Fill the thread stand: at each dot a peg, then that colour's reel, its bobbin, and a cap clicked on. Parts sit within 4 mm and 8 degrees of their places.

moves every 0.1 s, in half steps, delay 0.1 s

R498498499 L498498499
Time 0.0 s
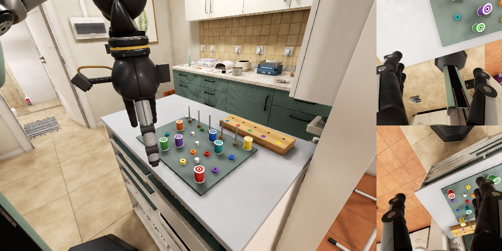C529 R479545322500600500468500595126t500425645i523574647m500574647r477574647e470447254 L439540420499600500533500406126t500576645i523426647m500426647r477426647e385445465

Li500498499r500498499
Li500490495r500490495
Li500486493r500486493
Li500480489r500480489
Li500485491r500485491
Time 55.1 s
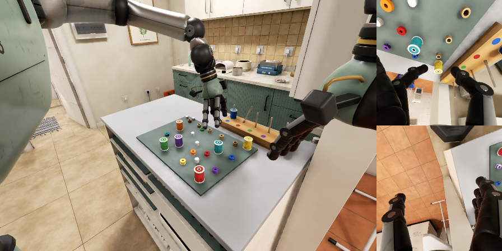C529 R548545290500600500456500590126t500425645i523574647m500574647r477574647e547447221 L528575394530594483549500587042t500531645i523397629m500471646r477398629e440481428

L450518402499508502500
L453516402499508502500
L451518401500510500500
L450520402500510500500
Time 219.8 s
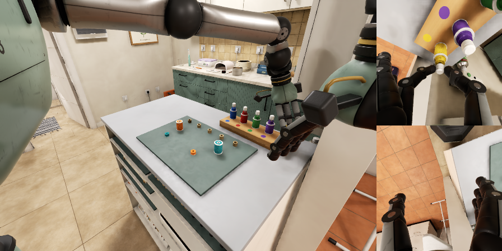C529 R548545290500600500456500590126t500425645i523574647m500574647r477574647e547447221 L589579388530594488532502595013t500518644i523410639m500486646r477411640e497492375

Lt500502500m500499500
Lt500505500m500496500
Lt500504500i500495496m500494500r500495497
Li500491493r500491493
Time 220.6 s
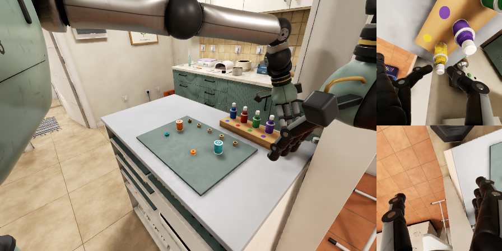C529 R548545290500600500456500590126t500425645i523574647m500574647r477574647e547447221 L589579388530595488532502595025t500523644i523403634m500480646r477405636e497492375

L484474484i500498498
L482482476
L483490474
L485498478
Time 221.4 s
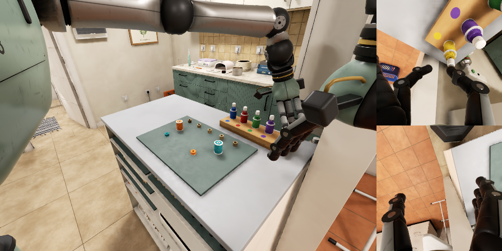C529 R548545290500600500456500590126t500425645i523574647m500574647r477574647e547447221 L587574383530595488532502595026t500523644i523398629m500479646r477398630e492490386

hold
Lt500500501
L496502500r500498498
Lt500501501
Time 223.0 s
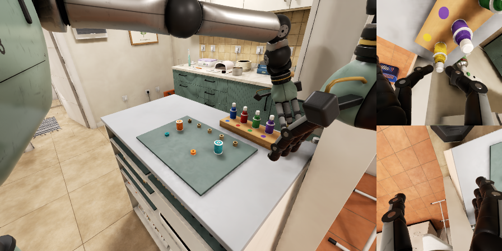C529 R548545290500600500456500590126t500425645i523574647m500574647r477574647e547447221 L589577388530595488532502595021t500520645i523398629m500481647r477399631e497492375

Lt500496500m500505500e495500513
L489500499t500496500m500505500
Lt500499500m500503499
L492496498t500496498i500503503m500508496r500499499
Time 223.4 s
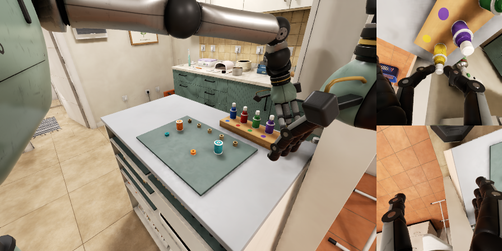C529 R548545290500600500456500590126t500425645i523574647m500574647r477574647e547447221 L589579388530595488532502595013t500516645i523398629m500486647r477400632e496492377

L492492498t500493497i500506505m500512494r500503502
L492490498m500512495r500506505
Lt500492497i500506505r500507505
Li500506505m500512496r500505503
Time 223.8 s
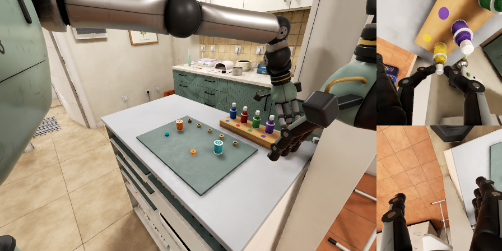C529 R548545290500600500456500590126t500425645i523574647m500574647r477574647e547447221 L589578388530595488532502595011t500516645i523401632m500487646r477403634e496492377

Lt500492497i500507505r500504502
Li500507505r500506504
L492496498m500512495r500507504
Li500505503r500507504
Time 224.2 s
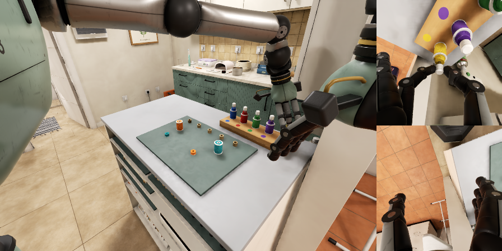C529 R548545290500600500456500590126t500425645i523574647m500574647r477574647e547447221 L589578388530595488532502595011t500516645i523410639m500487646r477411639e496491377

L492500498
L491504500r500504502
L491506500t500496499i500499500m500506498r500501500
L492502498t500499500i500497499m500501500r500498499
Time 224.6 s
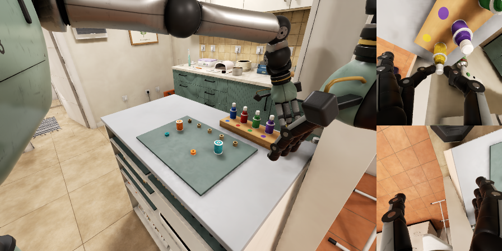C529 R548545290500600500456500590126t500425645i523574647m500574647r477574647e547447221 L589578389530595488532502595011t500516645i523414642m500487646r477418643e496492377

Lt500501500m500499500
hold
Lt500501500i500499499m500499500
Lt500502500
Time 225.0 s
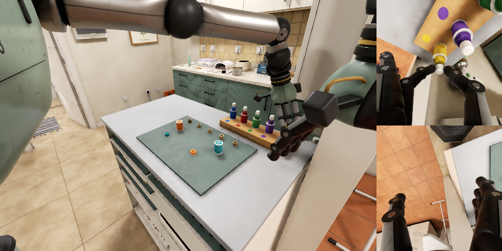C529 R548545290500600500456500590126t500425645i523574647m500574647r477574647e547447221 L589579389530595488532502595014t500517645i523413641m500486647r477416642e496492376

Lt500506500m500495500r500499499
Lt500506500i500492495m500494500r500491494
Li500485489r500487491
Lt500502500r500486490
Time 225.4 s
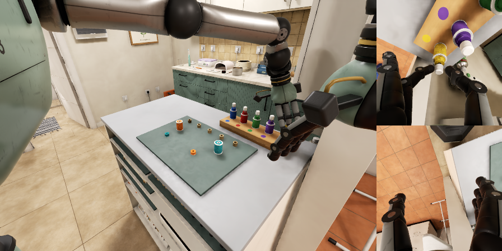C529 R548545290500600500456500590126t500425645i523574647m500574647r477574647e547447221 L589579389530595488532502595021t500521645i523414642m500482647r477414641e496492376

Li500491493r500490493
Lr500493495
Li500496496
hold
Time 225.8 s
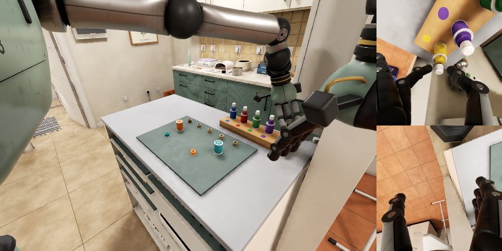C529 R548545290500600500456500590126t500425645i523574647m500574647r477574647e547447221 L589579388530595488532502595026t500523645i523402634m500479647r477398630e496492376

hold
Li500498498r500500499
L490494497
L490484497r500499499
L490474497r500496496
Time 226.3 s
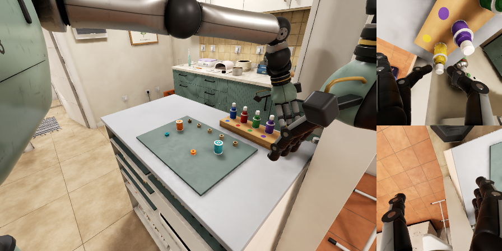C529 R548545290500600500456500590126t500425645i523574647m500574647r477574647e547447221 L589578388530595488532502595026t500523645i523404635m500479647r477401632e496492376

L488474489r500496496
L483480477
L483488474r500498498
L484494475
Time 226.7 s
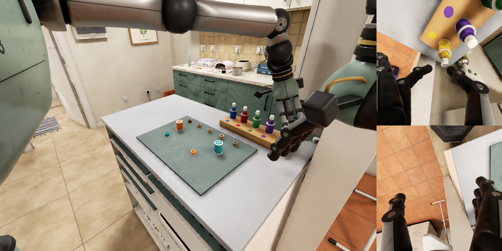C529 R548545290500600500456500590126t500425645i523574647m500574647r477574647e547447221 L588574386530595488532502595026t500523645i523404635m500479647r477400632e493489383

L488500484
L493502492
L496504500
L496506500
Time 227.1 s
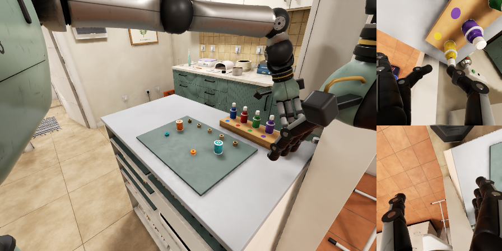C529 R548545290500600500456500590126t500425645i523574647m500574647r477574647e547447221 L586574382530595488532502595026t500523645i523404635m500479647r477401632e492490387

hold
L494504499
hold
hold
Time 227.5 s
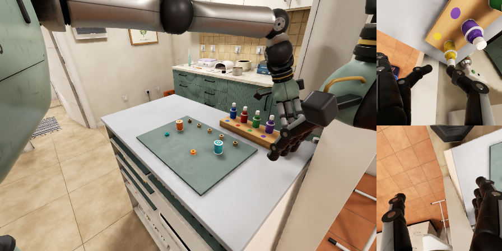C529 R548545290500600500456500590126t500425645i523574647m500574647r477574647e547447221 L587574383531594488532502595025t500522645i523404635m500479647r477401632e492490386

L494494499
L495486501t500501501
L499488511
L502498520
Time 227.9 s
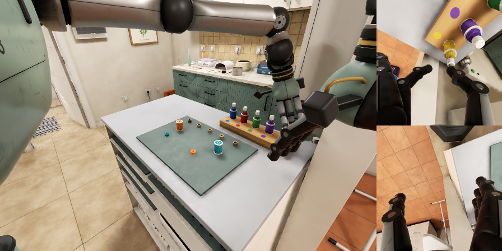C529 R548545290500600500456500590126t500425645i523574647m500574647r477574647e547447221 L587573383530595488532502595026t500523645i523404635m500479647r477401632e492489387

L502512524
L501522522t500498500i500493494m500503500
L498522512t500494500m500506500
L496516502
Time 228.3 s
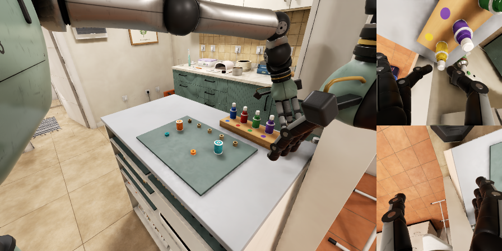C529 R548545290500600500456500590126t500425645i523574647m500574647r477574647e547447221 L588577388530595488532502595024t500522645i523403634m500480647r477401632e495490380

L494508499t500494500m500506500
L491504500t500494500m500506500
Lt500494500m500506500
L490500497t500498499m500504498
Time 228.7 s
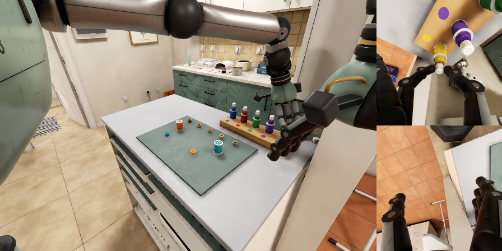C529 R548545290500600500456500590126t500425645i523574647m500574647r477574647e547447221 L589579388530595488532502595013t500516646i523400631m500486648r477401632e497492376

Lt500495498i500499499m500509496r500498498
L492498498t500493496i500503502m500513493r500502501
L491494500t500491496i500506505m500514494r500505504
L492490498t500491496i500507505r500506504
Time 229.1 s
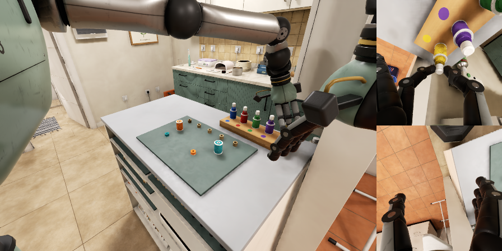C529 R548545290500600500456500590126t500425645i523574647m500574647r477574647e547447221 L589579388530595488532502595011t500516645i523403634m500487646r477404635e497492376

L491490500i500505504r500504503
Li500504503r500502501
hold
Lr500499500
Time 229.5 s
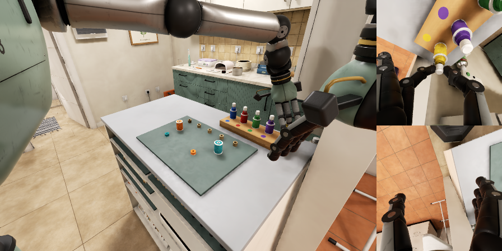C529 R548545290500600500456500590126t500425645i523574647m500574647r477574647e547447221 L589578388530595488532502595010t500515645i523410640m500487646r477412641e496492376

hold
hold
L490500497i500501500r500500499
L490504497t500493498m500510496r500502501
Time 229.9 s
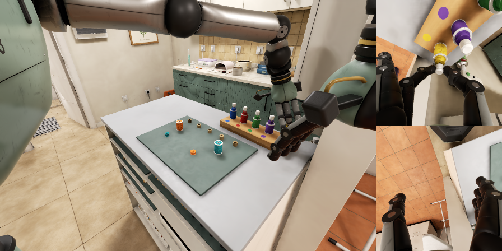C529 R548545290500600500456500590126t500425645i523574647m500574647r477574647e547447221 L589578388530595488532502595010t500515645i523411640m500487646r477412640e496492376

L490504497t500498499i500499500m500504499r500501501
L492502498t500501500i500500501m500499500r500499500
Li500502501
Lt500501500i500500501m500499500
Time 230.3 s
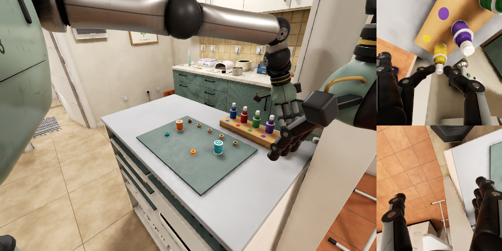C529 R548545290500600500456500590126t500425645i523574647m500574647r477574647e547447221 L589579388530595488532502595013t500517645i523410640m500486647r477412641e497492376

Lt500501500
Lt500503500i500497498m500497500
Lt500507500i500493495m500493500r500496497
Lt500505500i500490493m500494500r500494495
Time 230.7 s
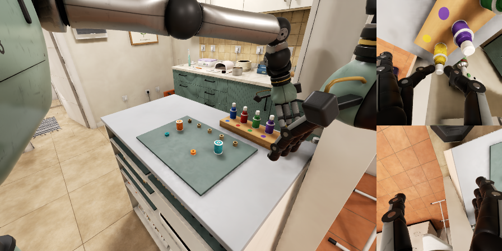C529 R548545290500600500456500590126t500425645i523574647m500574647r477574647e547447221 L589579388530595488532502595017t500518645i523411640m500484647r477412640e497492375

Li500491493r500493495
L489496499t500500499i500492493m500499500r500491493
L489480499t500503500m500497500r500491493e500494504
L489460499t500506500m500494500e498484512
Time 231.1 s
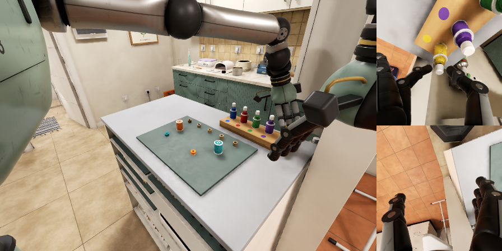C529 R548545290500600500456500590126t500425645i523574647m500574647r477574647e547447221 L589579388530595488532502595025t500522645i523403634m500479647r477402634e496492376

L481436501t500507500m500493500
L470420508r500497497
L447428520
L426446529
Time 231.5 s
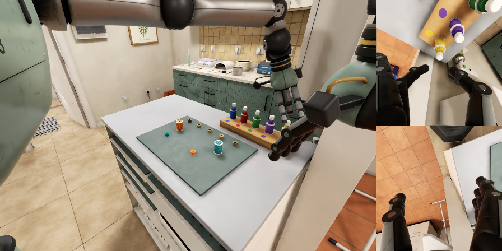C529 R548545290500600500456500590126t500425645i523574647m500574647r477574647e547447221 L586565390531594488532501595038t500528645i523404635m500473647r477399630e492487387

L412464537t500501500r500497497
L404474539
L401482540
L399482544e411486567
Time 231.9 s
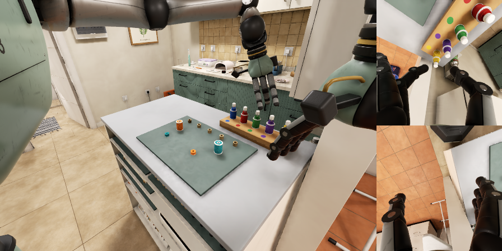C529 R548545290500600500456500590126t500425645i523574647m500574647r477574647e547447221 L567557399531594488532501595040t500529645i523404635m500472647r477400631e474486409

L400484542e412466558
L397482543r500497497e408466551
Re501500505 L404484539e414474538
L412486537e419480532
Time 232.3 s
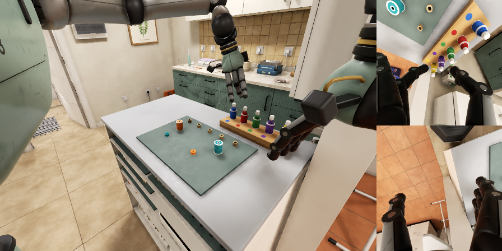C529 R548545290500600500456500590126t500425645i523574647m500574647r477574647e547447221 L548554407531594488532501595040t500529645i523404635m500472647r477399631e453481423

L430488529
L449490521
L471492511
L489496503
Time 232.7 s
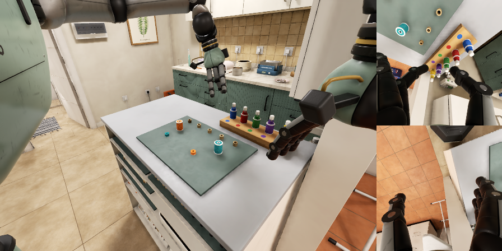C529 R548545290500600500456500590126t500425645i523574647m500574647r477574647e547447221 L532551415531594488532502595040t500529645i523404635m500472647r477399631e437479429

hold
hold
hold
L497498498
hold
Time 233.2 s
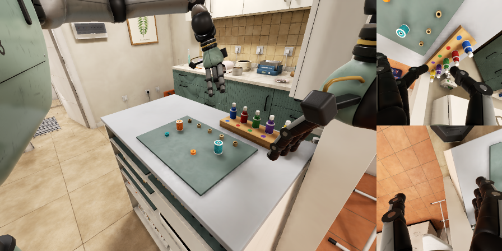C529 R548545290500600500456500590126t500425645i523574647m500574647r477574647e547447221 L531551415530594488532502595040t500529645i523404635m500472647r477399631e436479429

hold
hold
hold
hold
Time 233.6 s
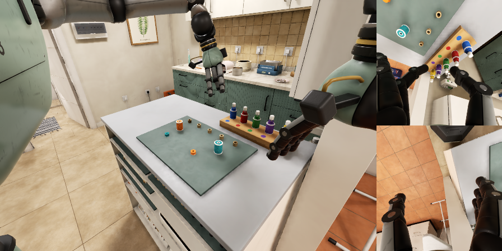C529 R548545290500600500456500590126t500425645i523574647m500574647r477574647e547447221 L531551415530594488532502595040t500529645i523404635m500472647r477399631e436479429

hold
hold
hold
hold
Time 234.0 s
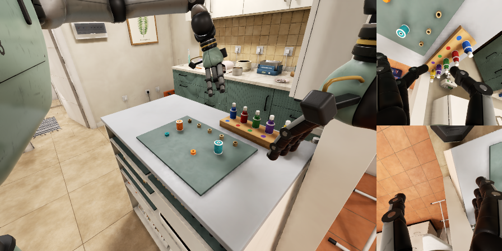C529 R548545290500600500456500590126t500425645i523574647m500574647r477574647e547447221 L531551415530594488532502595040t500529645i523404635m500472647r477399631e436479429

done
